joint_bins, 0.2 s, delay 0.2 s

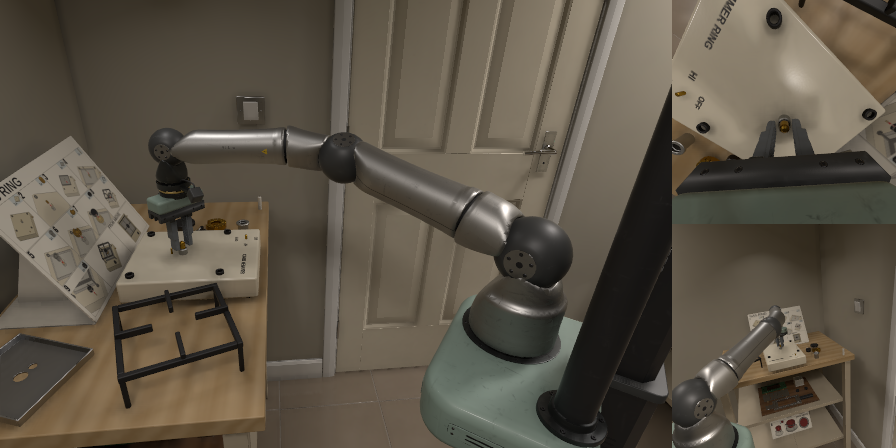R joints 12 77 71 43 113 -87 -144, 745 103 87, 0 0 -100, 13 99 0, 23. Torso joints 549. Base. Camera 25 686 582, 43 -78 -45, -87 -50 4

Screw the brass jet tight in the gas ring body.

128 127 125 128 131 129 171 0 128 128 128 128
